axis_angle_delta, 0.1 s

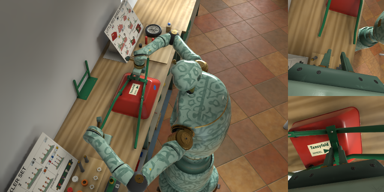R 464 -223 955, 9 0 -100, 0 -100 0, 15. L 474 297 1043, 0 -42 -91, -100 0 0, 30. Base. Camera 69 920 2391, 17 -57 -80, -96 -30 0

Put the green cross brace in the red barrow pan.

right position: 0.0 0.0 -0.2; gripper: 0.0
left position: 0.0 0.0 0.0
base: 0.0 0.0 0.0
